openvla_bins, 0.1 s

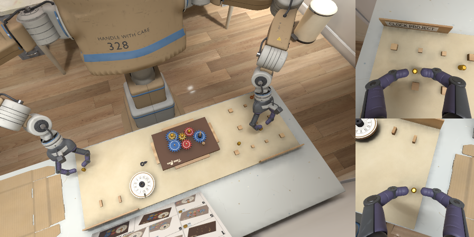R -377 196 781, 30 75 58, -82 52 -24, 23, tips 0 -20 130, 0 19 131. L 362 33 847, 27 77 58, -86 46 -21, 22, tips 0 20 130, 0 -19 131. Base. Camera 1651, -2 -44 -90

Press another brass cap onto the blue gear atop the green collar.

128 128 128 128 128 128 45 128 128 128 128 128 128 128 129 130 128 128 128 46 128 128 128 128 128 128 128 128 128
